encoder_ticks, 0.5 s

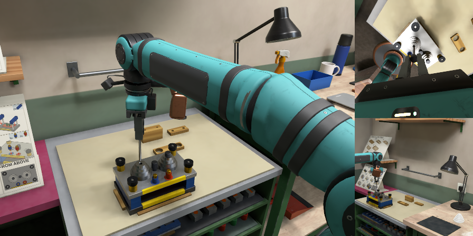R joints 13 -15 105 0 90 127, 487 -98 227, 0 0 -100, 64 -77 0, 17. Camera 8 333 601, 56 -69 -45, -77 -64 4
2195,1874,3245,2048,3073,3498,17

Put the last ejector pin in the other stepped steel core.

2195,1872,3259,2048,3060,3498,0
